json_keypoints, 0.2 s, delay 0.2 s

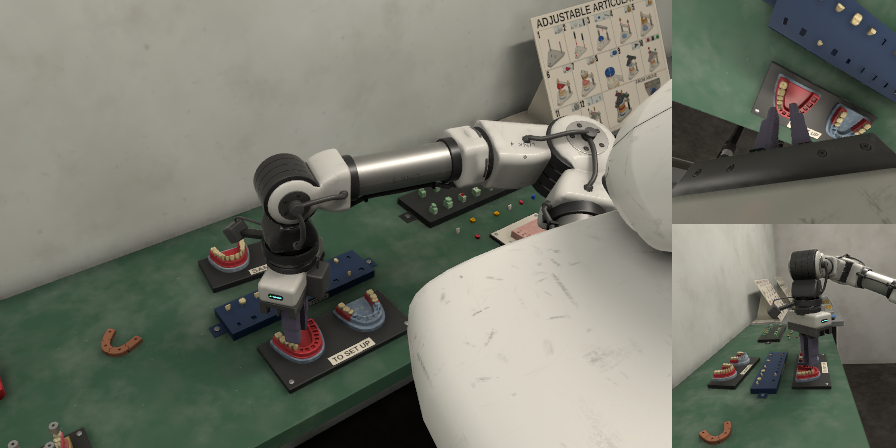R 577 176 60, 0 0 -100, 79 -61 0, 16. Base. Camera -19 338 689, 75 -28 -60, -36 -93 -1
{"arm": {"points": [576.5, 176.1, 180.0, 562.3, 187.0, 60.0, 590.9, 164.8, 60.1]}, "base": [0.0, 0.0, 0.000]}

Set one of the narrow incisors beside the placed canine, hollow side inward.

{"arm": {"points": [612.4, 180.0, 182.4, 595.3, 186.2, 62.4, 629.2, 173.6, 62.4]}}
